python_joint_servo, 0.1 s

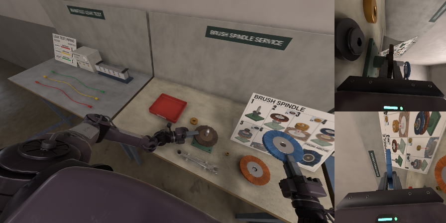R joints 49 82 -115 118 64 -3 -30, 476 -299 226, 97 26 0, 0 0 -100, 12. L joints 40 38 -102 71 43 27 -25, 529 51 67, 57 -82 0, 0 0 100, 12. Torso joints 859. Base. Camera 124 33 706, 58 29 -76, 45 -89 0
right.servo_j([0.850, 1.434, -2.008, 2.052, 1.117, -0.050, -0.527])
right.gripper.move(0.012)
left.servo_j([0.697, 0.664, -1.776, 1.244, 0.750, 0.465, -0.440])
left.gripper.move(0.012)
torso.move(0.859)
base.move(0.000, 0.000, 0.000)

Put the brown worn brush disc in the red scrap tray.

right.servo_j([0.847, 1.431, -2.009, 2.049, 1.127, -0.046, -0.529])
right.gripper.move(0.000)
left.servo_j([0.712, 0.683, -1.779, 1.278, 0.740, 0.452, -0.447])
left.gripper.move(0.000)
